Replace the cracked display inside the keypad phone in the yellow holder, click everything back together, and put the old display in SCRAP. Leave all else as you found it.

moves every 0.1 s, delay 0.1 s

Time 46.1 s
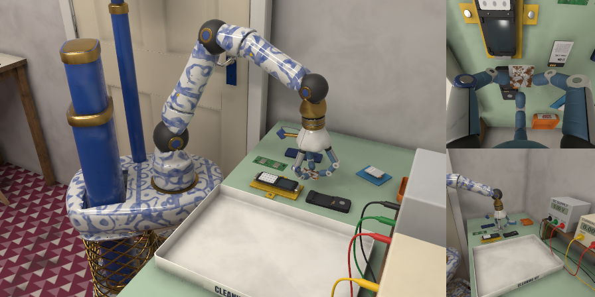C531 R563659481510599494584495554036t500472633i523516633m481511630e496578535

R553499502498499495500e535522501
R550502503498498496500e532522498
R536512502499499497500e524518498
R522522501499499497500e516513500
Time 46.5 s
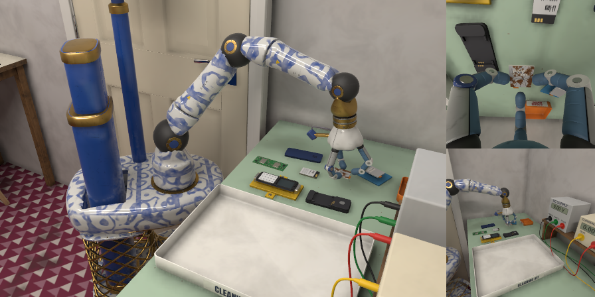C531 R588659482515598491583493556036t500472633i523516633m481511630e512588535

R510525500
R503522500
R500516500
R499511500
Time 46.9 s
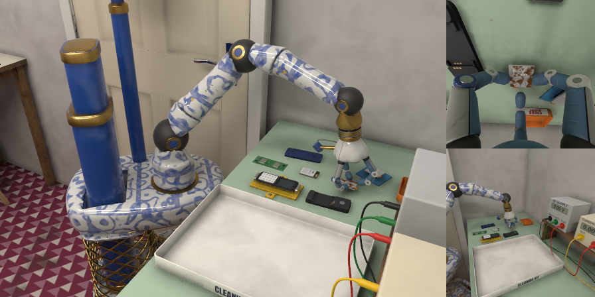C531 R592669482517598490582491556036t500472633i523516633m481511630e517592535

R499505500
R500501500
hold
R500500500
Rt500504498i497495498
Rt500501499i499498499
Rt500499500i501500500
R500499500t500498500i501501500m499501500
Rt500498500i502501500m498501500
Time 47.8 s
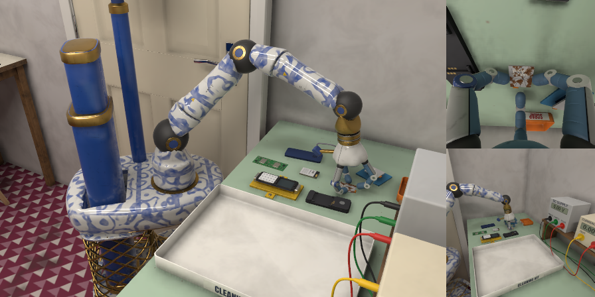C531 R592671482517598490582491556036t500472633i523516632m481511630e517592535

Rt500496500i504502502m493504501
Ri503500500m493504501
Rm494504502
hold
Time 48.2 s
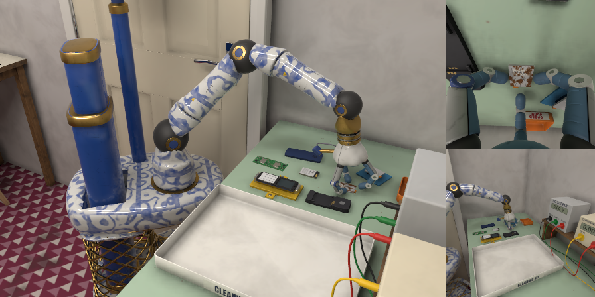C531 R592671482517598490582491556044t500468633i526517633m476514631e517592535

Rm498501501
R500499500t500501499
R500497500
R500494500
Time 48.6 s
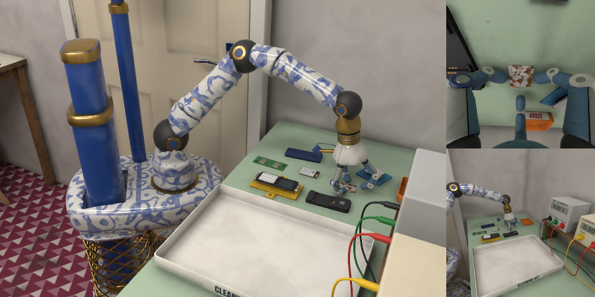C531 R592671482517598490582491556047t500468633i527516632m473516632e517592535

R500484500
R502474501500501500500
R510468506500506499500
R521469512500511499500
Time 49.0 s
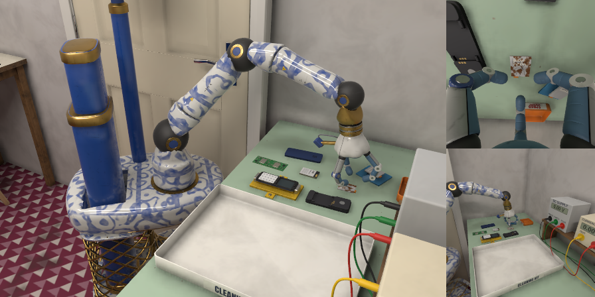C531 R592663482517598490583491555047t500468632i527516632m473516632e516591535

R530481517499514499500
R536494520499517498500
R538501522499518498500e527532504
R537503521499518498500e528534499
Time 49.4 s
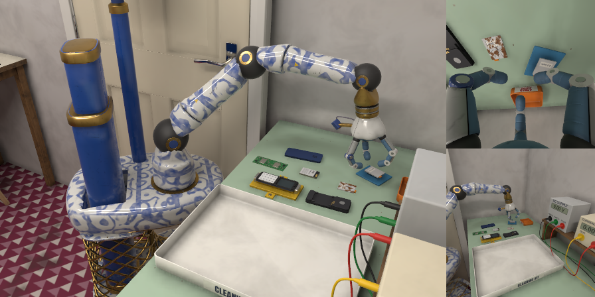C531 R606656490516597485593490535047t500468632i527516632m473516632e522597536

R529507516500514498500e521528496
R519510510500510498500
R509507505
R503502502
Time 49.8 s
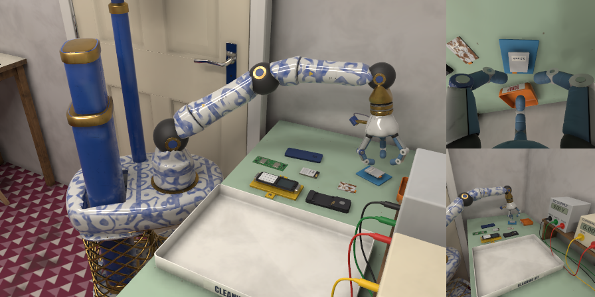C531 R616659496514597481598489517047t500468632i527516632m473516632e531610535

hold
hold
R498507498502500501500
R495514496503501502500
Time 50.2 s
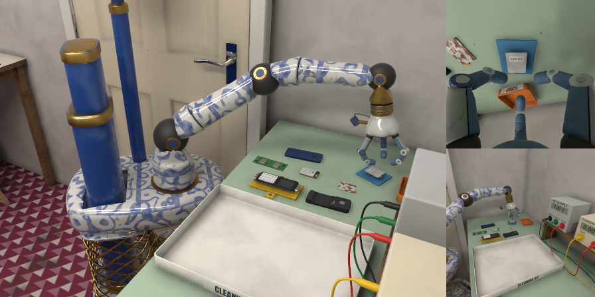C531 R616659496515597481598488517047t500468632i527516632m473516632e532610535

R496517496
R497516498
R499512499
R499508500
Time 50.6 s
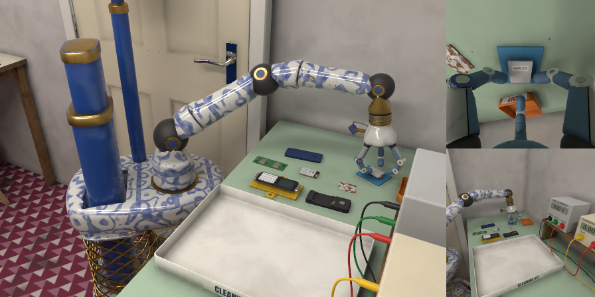C531 R615666495513598483598490516047t500468632i527516632m473516632e532611536

hold
hold
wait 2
Rt500504500i496497500m504498500
hold
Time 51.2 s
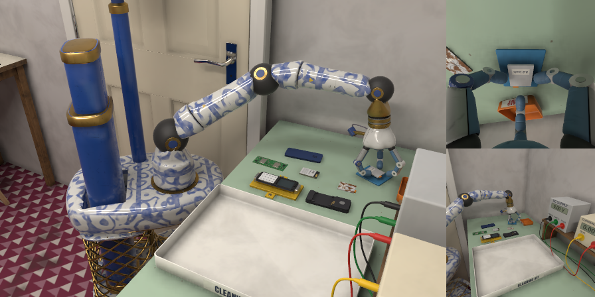C531 R615668495513598483598490516047t500468632i527516632m473516632e532611537

Ri496497500m504498500
Ri500499500m504498500
Rt500503499i498498498m502499499
Rt500505498i495497497m503498498
